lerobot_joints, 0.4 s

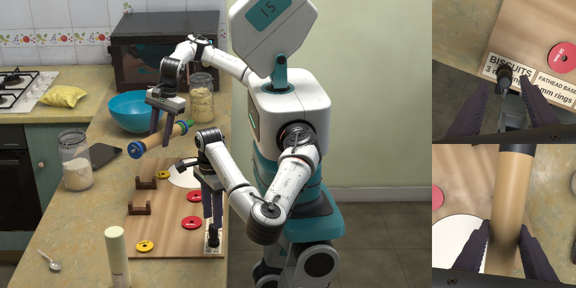R joints 110 40 -90 113 -83 90 20, 445 -134 178, 23 3 -97, 78 -60 17, 43. L joints 74 63 -59 137 -82 107 95, 306 241 104, 0 0 -100, 37 -93 0, 50. Torso joints 390. Base. Camera 413 1594 1074, -8 -88 -47, -99 11 -4
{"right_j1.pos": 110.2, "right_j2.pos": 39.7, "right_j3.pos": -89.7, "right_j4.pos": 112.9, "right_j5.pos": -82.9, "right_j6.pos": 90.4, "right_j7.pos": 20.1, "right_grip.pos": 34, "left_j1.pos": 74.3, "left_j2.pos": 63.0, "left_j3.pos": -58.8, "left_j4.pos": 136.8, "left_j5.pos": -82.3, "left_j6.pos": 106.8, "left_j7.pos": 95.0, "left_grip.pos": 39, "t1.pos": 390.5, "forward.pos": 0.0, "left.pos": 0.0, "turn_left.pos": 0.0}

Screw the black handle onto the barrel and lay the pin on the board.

{"right_j1.pos": 110.3, "right_j2.pos": 39.6, "right_j3.pos": -89.7, "right_j4.pos": 112.9, "right_j5.pos": -82.8, "right_j6.pos": 90.5, "right_j7.pos": 20.2, "right_grip.pos": 26, "left_j1.pos": 70.0, "left_j2.pos": 63.9, "left_j3.pos": -61.0, "left_j4.pos": 138.0, "left_j5.pos": -87.8, "left_j6.pos": 103.5, "left_j7.pos": 94.0, "left_grip.pos": 39, "t1.pos": 390.7, "forward.pos": 0.0, "left.pos": 0.0, "turn_left.pos": 0.0}
